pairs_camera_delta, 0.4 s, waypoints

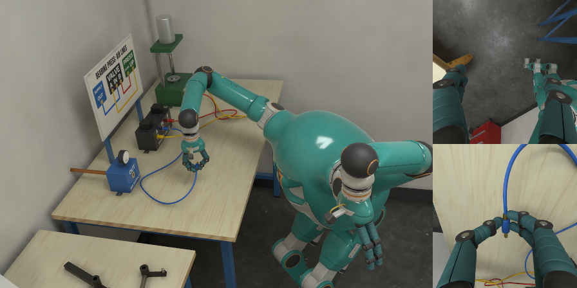R -76 90 1785, 11 77 63, -99 7 8, 7, tips 0 -12 144, 12 11 146, -12 14 146. L 309 225 1048, 10 82 56, -47 -46 75, 126, tips 0 75 145, 12 -74 147, -12 -74 147. Base. Camera 1989, -10 -82 -56

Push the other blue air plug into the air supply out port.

R: position x=-62 y=+5 z=+8 rotation rx=-3.3 ry=-27.3 rz=-18.5 grip=-7 thumb thumb_x=+0 thumb_y=+25 thumb_z=-14 index index_x=+0 index_y=-19 index_z=-9 middle middle_x=+0 middle_y=-21 middle_z=-10 | L: position x=+0 y=+0 z=+0 | base forward=+0 left=+0 turn_left=+0.0
